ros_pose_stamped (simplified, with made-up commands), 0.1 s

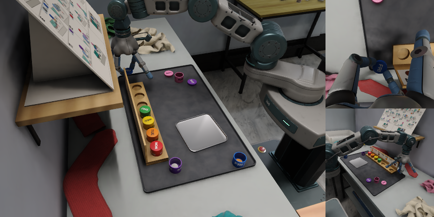R 650 -342 68, 0 0 -100, 77 64 0, 32, tips 0 -25 156, 118 0 144, 0 25 157, -117 0 144. Base. Camera 746 526 650, -20 -70 -69, -96 28 -1
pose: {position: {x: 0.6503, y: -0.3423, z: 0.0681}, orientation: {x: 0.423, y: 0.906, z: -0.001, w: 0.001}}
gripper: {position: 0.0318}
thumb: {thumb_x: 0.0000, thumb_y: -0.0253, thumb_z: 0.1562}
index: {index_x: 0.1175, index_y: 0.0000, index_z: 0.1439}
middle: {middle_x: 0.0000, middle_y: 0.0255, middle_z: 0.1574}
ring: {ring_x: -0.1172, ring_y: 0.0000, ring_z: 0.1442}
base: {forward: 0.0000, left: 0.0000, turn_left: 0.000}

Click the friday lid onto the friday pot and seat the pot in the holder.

pose: {position: {x: 0.6485, y: -0.3377, z: 0.1184}, orientation: {x: 0.423, y: 0.906, z: -0.002, w: 0.000}}
gripper: {position: 0.0169}
thumb: {thumb_x: 0.0000, thumb_y: -0.0026, thumb_z: 0.1440}
index: {index_x: 0.1105, index_y: 0.0000, index_z: 0.1489}
middle: {middle_x: 0.0000, middle_y: -0.0102, middle_z: 0.1345}
ring: {ring_x: -0.1107, ring_y: 0.0000, ring_z: 0.1492}
